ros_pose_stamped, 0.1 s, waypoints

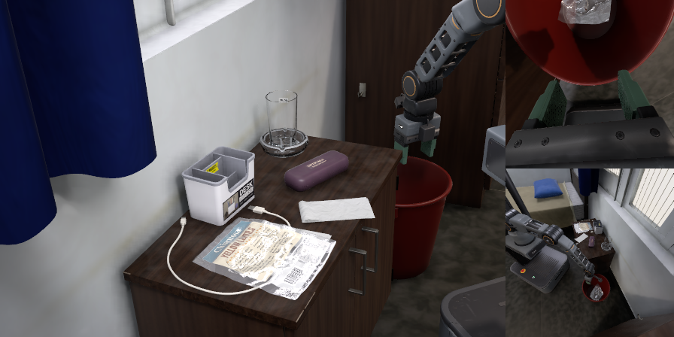R 618 47 367, 7 1 -100, 9 -100 0, 68. Camera -606 828 1106, 84 -25 -47, -32 -95 -6
pose: {position: {x: 0.6178, y: 0.0470, z: 0.3670}, orientation: {x: -0.998, y: -0.047, z: -0.034, w: 0.002}}
gripper: {position: 0.0677}

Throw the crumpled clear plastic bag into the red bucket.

pose: {position: {x: 0.6109, y: 0.0467, z: 0.3890}, orientation: {x: -0.999, y: -0.047, z: -0.009, w: -0.001}}
